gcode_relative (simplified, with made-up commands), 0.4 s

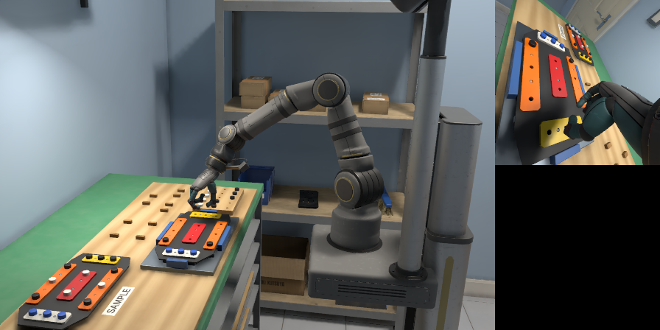R 485 -3 69, 0 0 -100, 72 70 0, 10, tips 15 24 91, 14 56 91, 5 37 62. Base. Camera 155 1283 608, 15 -94 -30, -99 -16 1

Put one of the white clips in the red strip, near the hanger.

G91 G1 X26.8 Y-79.4 Z-10.3
